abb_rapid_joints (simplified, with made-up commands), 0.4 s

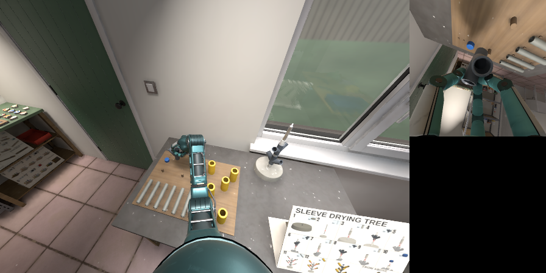R joints -14 32 91 13 -74 -135, 600 248 191, 5 67 -74, -97 20 11, 17, tips 0 -35 158, 7 4 152, -7 4 152. Torso joints 691. Base. Head 8 43. Camera 112 11 791, 72 10 -68, 14 -99 0
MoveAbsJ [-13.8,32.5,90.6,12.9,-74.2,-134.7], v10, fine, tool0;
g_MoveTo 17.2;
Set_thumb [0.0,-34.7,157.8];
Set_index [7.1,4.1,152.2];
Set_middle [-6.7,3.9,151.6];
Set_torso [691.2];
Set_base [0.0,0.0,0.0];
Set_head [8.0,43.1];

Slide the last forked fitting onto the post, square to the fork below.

MoveAbsJ [-1.4,41.6,88.4,18.6,-86.2,-138.9], v400, fine, tool0;
g_MoveTo 2.2;
Set_thumb [0.0,-20.5,154.6];
Set_index [-2.5,-1.7,146.5];
Set_middle [0.8,0.2,147.2];
Set_head [8.1,43.1];
